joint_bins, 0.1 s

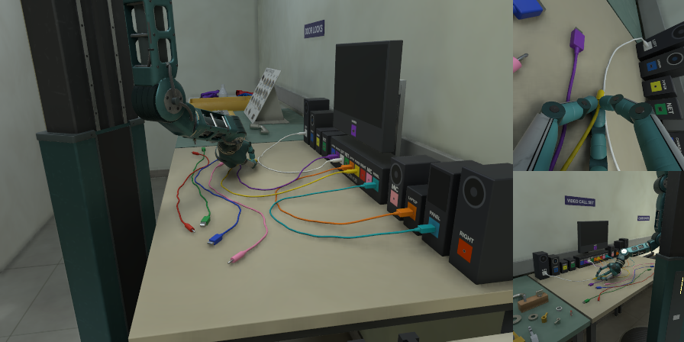R joints -77 -8 81 52 -49 10, 103 418 869, 14 87 -47, 90 9 43, 2, tips 0 -10 152, 9 5 153, -6 4 151. Torso joints 824. Base. Camera 564 -681 1210, -35 88 -30, 93 36 -3

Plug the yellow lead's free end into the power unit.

128 127 131 127 127 130 0 128 128 128 128 128 128 128 128 128 128 128 128 128
